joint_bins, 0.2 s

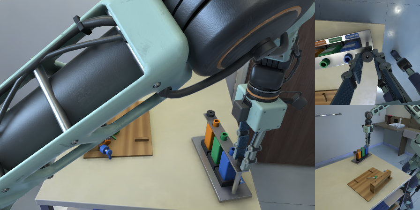R joints 43 48 48 91 -40 60 -134, 562 -104 146, 0 0 -100, -50 -87 0, 25. Torso joints 382. Base. Camera 84 -286 623, 58 58 -57, 72 -70 2

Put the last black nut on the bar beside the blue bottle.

128 129 127 128 127 127 129 28 128 128 128 128
